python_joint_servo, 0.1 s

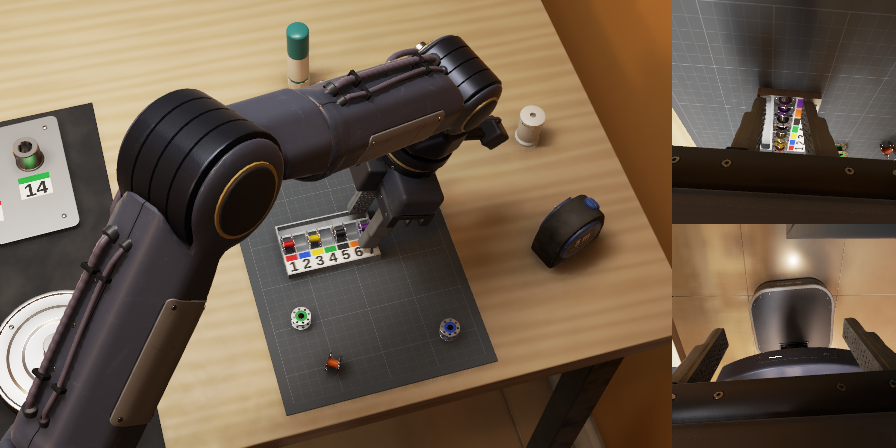R joints -45 26 -3 89 -14 79 47, 377 19 215, 0 0 -100, 0 -100 0, 110. L joints 20 42 -11 67 -21 79 -26, 459 475 27, -32 3 -95, -10 -99 0, 33. Torso joints 426. Camera 207 -69 1042, 19 47 -86, 94 -35 2
right.servo_j([-0.788, 0.459, -0.046, 1.552, -0.239, 1.378, 0.819])
right.gripper.move(0.110)
left.servo_j([0.345, 0.740, -0.193, 1.170, -0.363, 1.379, -0.445])
left.gripper.move(0.033)
torso.move(0.426)

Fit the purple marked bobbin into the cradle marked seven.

left.servo_j([0.339, 0.724, -0.193, 1.168, -0.364, 1.398, -0.447])
